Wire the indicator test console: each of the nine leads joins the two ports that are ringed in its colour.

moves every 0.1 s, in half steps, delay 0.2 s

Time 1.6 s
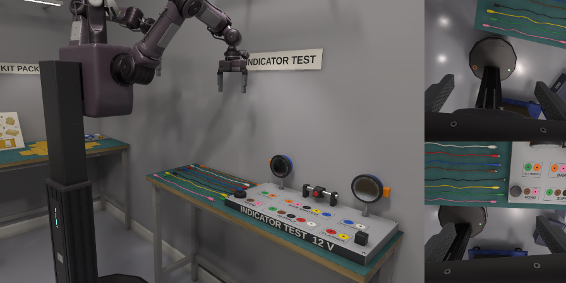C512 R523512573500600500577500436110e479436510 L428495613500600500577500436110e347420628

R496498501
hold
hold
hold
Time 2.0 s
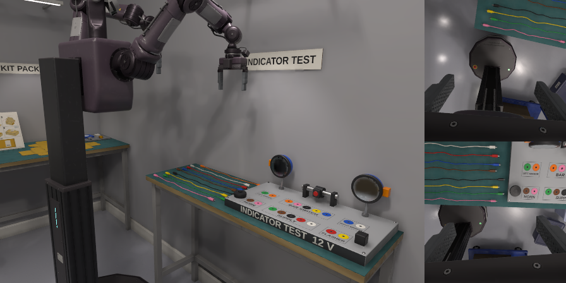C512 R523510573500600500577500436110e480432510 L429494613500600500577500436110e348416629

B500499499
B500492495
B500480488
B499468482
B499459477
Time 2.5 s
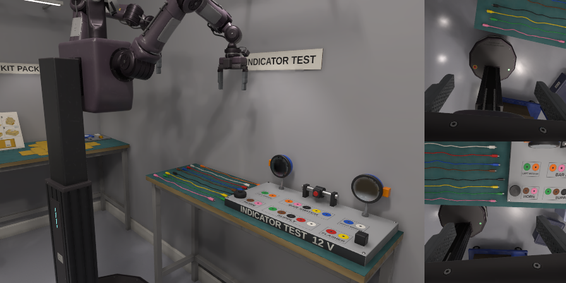C512 R523509571500600500576500435110e482432506 L430494612500600500576500435110e352416627

B499455474
B499456474
B499462477
B499472483
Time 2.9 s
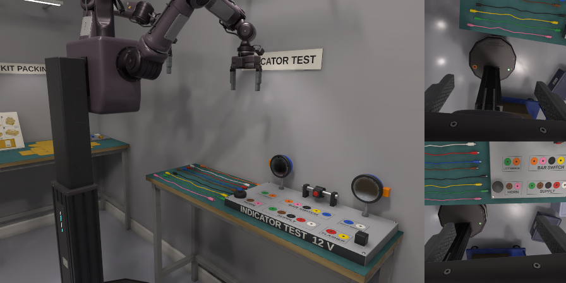C512 R539510547499600500571500430110e492432486 L449494595499600500571500430110e371416616

B499485491
hold
hold
hold
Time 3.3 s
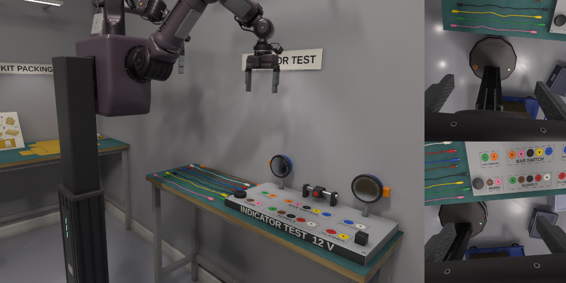C512 R547510532499600500568501427110e496432477 L459494584499600500568501427110e378416611

hold
hold
hold
hold
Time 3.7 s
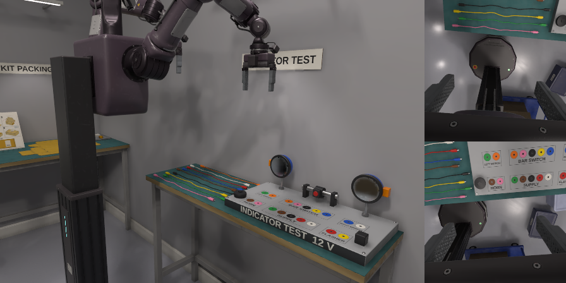C512 R545510535500600500569500427110e496432477 L457494587500600500569500427110e379416611

hold
hold
hold
R503504495501496497481 L501506504497496499489
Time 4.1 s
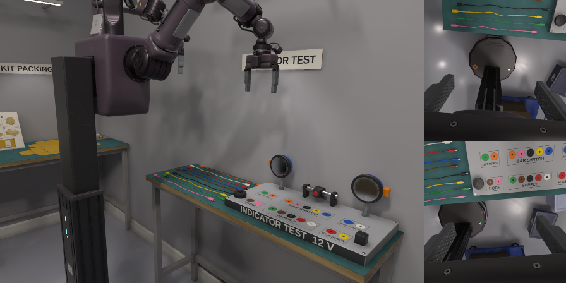C512 R546510533500600500568500427110e496432477 L458494585500600500568500427110e379416611

R510514486504492492462 L508516506493492498477
R516524478506486487500 L517526513489486497500
R521532472505478482460 L522536522486478494465
R525544467505470475460 L526546529480472492500
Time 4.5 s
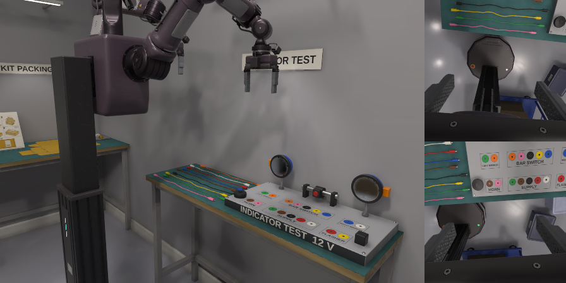C512 R547511533502600501571499429110e496434475 L458495587500600498571498429110e380417613

R528556462506466473460 L533554536476464491471
R531570460505462469460 L538560538474456490500
R533582460502458466461e487556439 L544562538471452488487
R528590468498456467500e487540458 L545562536474450490500
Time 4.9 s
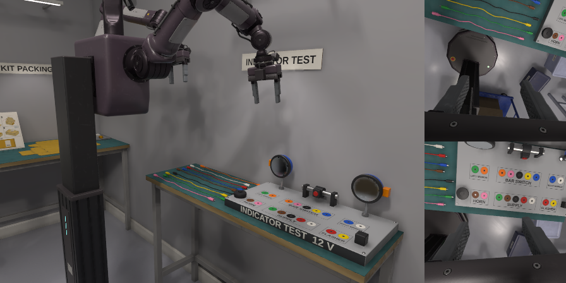C512 R554524524520598509585488448057e494446457 L467507594509598482586483451063e384427632

R522594476492458469500 L543558535476446491488
R515596487488460470500 L540552533476444491500
R506598500484460471500 L538548532479444492489
R500598515479462475500 L533544531480444492500
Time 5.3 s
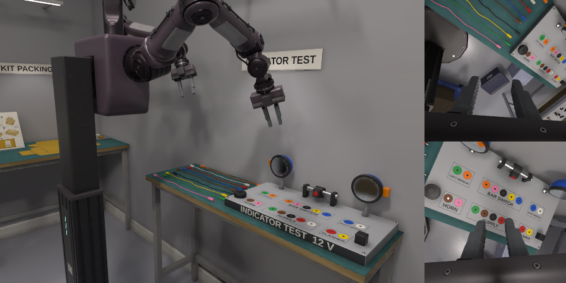C512 R561544518538591516591465478025e493454451 L477521602526592470595471493039e385441645

R495598525476464478500 L533542531480444492500
R489592539474464479500 L531542532483444493500e503538522
R484586549470466480500 L527542533484442495500e506532517
R480576550471470482500 L523538533486446494500
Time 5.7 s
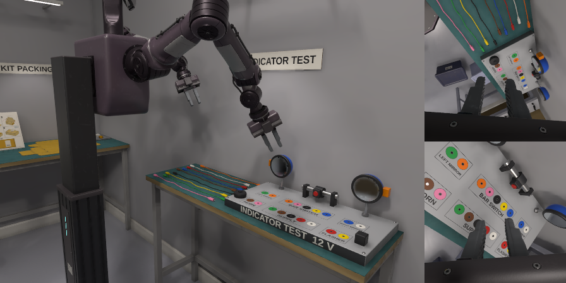C512 R561566523549586516585449511025e504469453 L485531609544585471587468538027e385451652

R477568554472472486500 L519536534487448494500
R474564563469470487500e496672535 L516538537487446494500
R471562574466470486500 L513544542487444492500
R471560585466470486500 L511548547489442491500
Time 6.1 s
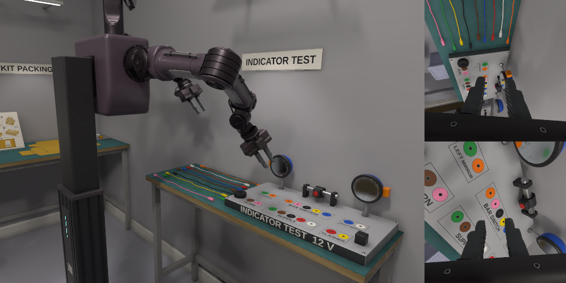C512 R557583535556582510572445542025e506506456 L491540616557580483562471573027e386458655

R467556588464470486500 L508552550489442491500
R467552586462470487500 L505554549489442491500e521536508
R466550584460472488500 L499556549490442489500e527536504
R466548584460472486500 L494558548490440489500
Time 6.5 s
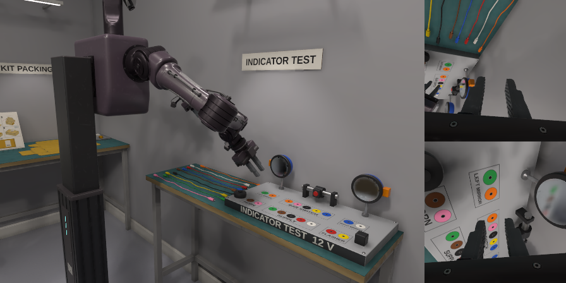C512 R551597553563578502554454571025e507528473 L494551627565576503523477595027e389466658

R464546585458474486500 L491560549492440488500
R464542579460478488500 L487564550492442488500
R464540572463480491500 L480568550493442485500
R471534560468484493500 L475568548493442485500
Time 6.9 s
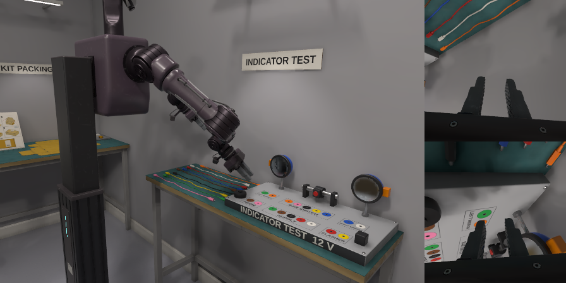C512 R544608572571570492534476591025e509535499 L493565638565571527477484596027e395477658

R475528546475488493500 L472570545494440487500
R481520531482492495500 L469570541496440487500
R488512521487494498500 L464570539498442486500
R492506509 L462570538498442488500
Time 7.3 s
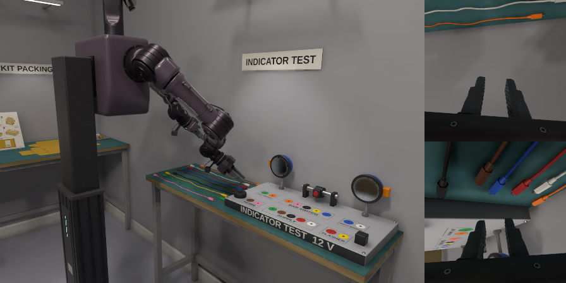C512 R538615585577563485523496597025e505539517 L488581649554567551436493577027e400494657

L459568536498440488500
R497500499500500500500 L458566532499440490500
L455564529500440494500
R499498498 L454560525501440496500
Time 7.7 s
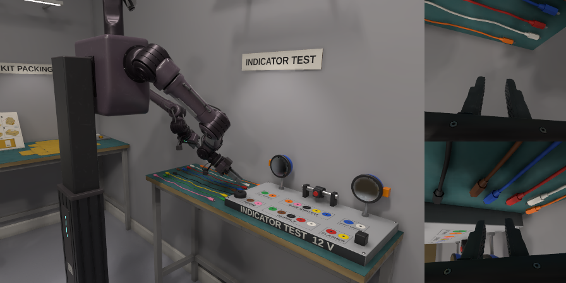C512 R537616587577561483521500598025e504539520 L480596657533564570409502541027e400516651

L453554524501440497500
L456546520502444499500
L461540515501448504500
L468528512501456504500e537524452
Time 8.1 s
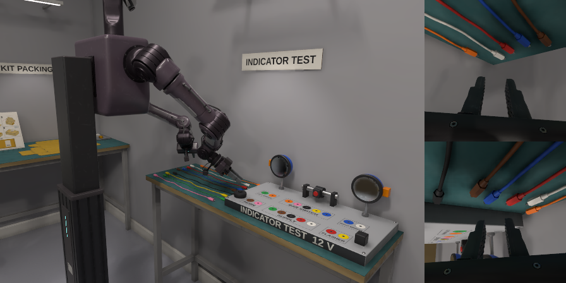C512 R537616587577561483521500598025e504539520 L470609663500563577400504496027e402535638

L475520508501466504500
L481512506501476504500
L486506502501484502500
L492502501501490502500
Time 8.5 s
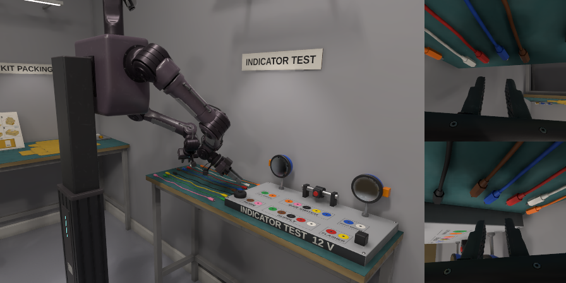C512 R537616587577561483521500598025e504539520 L464616666474562574406501466027e408539629

hold
hold
hold
hold
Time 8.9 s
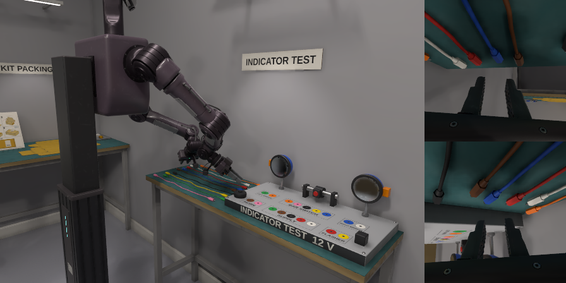C512 R537616587577561483521500598025e504539520 L463617666469562572408500460027e409539628

hold
L497496499
R497496497 L495494497
L495496497
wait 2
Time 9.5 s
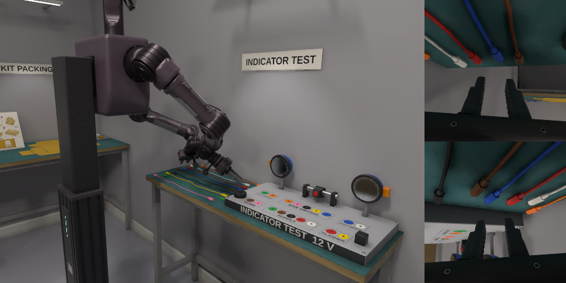C512 R537616586577562483521500598025e504539520 L462616666469562572408500461027e409540628

L499506498
L501514497
L503524497
L503532497
L501532497
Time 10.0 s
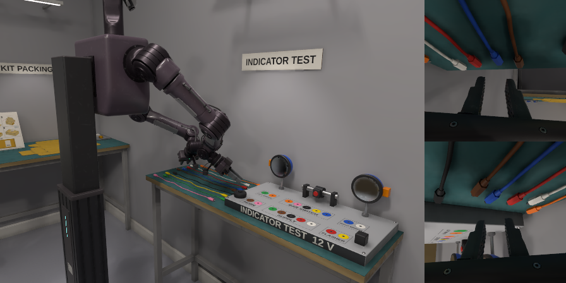C512 R537616586577561483521500598025e504539520 L463619666469562572408500460027e411539627

L499528498499502498500
L497518499
L496510499
L496504499500500500500
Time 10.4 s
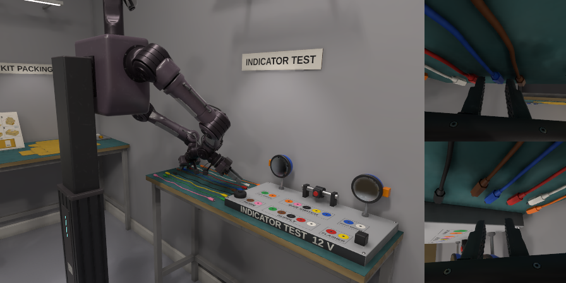C512 R537616586577562483521500598025e504539520 L464626666470562573408500461027e414538625

hold
hold
L496506499499500498473
hold
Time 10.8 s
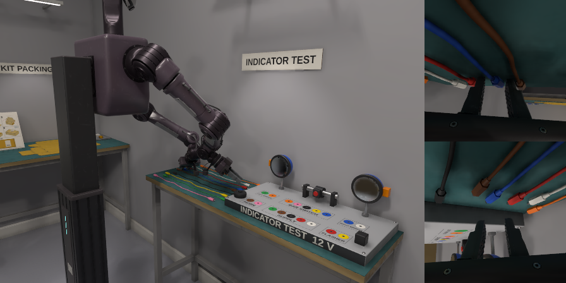C512 R537616586577561483521500598025e504539520 L464626666469561573408500461028e415538624

hold
hold
hold
L499506503497500499500
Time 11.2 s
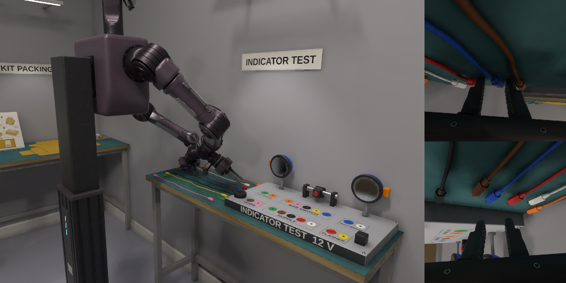C512 R537616586577561483521500598025e504539520 L463626666469561573408500461016e415538624

L499504503
L500496500494502496500
R498500501500504500500 L500486500487504494500
R497502499500512500500 L501478496479506492500
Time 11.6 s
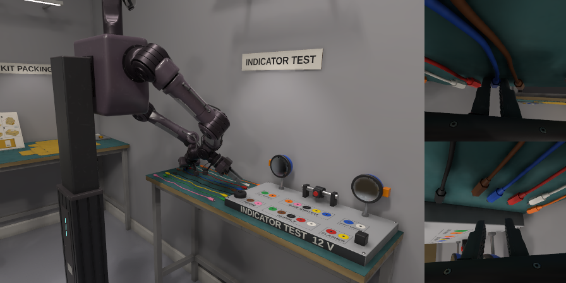C512 R537616586577561483521500598025e504539520 L464626666469562573408500461012e414538625

R497506497500520500500 L501476491474510490500
R496508495500524500500 L503478491469512489500
R498510494502526499500 L505482490469512489500
R499510496502522499500 L504488492477508493500
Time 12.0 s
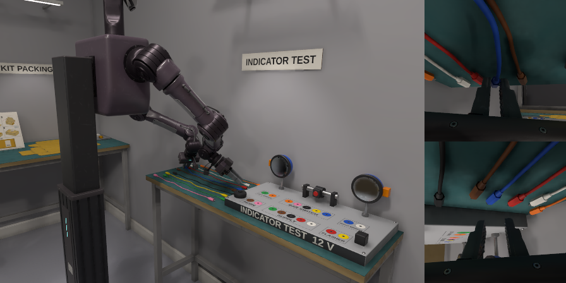C512 R538617586575562475532500595025e500542524 L465622665479575563405501467012e404538633

R499506498500514500500 L503496495486504496500
R499502498500508500500 L501498497493502498500
hold
R499498496
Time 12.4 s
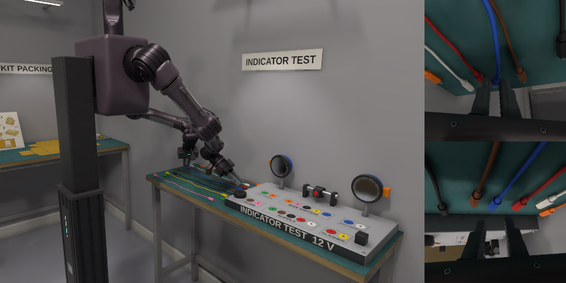C512 R537620586570562465545500589025e496543528 L466621664486585551404501472012e401537636

hold
hold
hold
hold
